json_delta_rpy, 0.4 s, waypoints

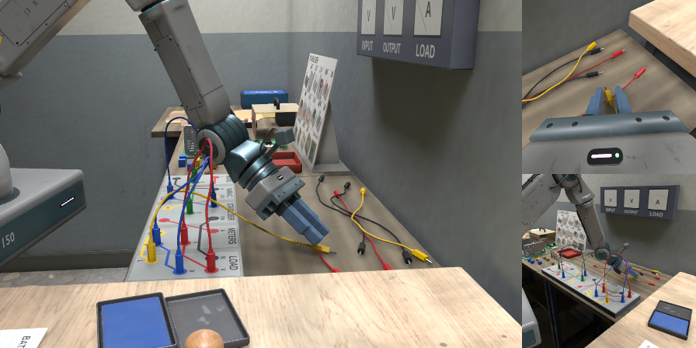R 674 -2 36, 73 -23 -64, -30 -96 0, 23. Base. Camera 695 -800 354, -13 96 -26, 99 14 -1

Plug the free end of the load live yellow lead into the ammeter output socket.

{"arm": {"position": {"x": -1.2, "y": 0.6, "z": -15.2}}}
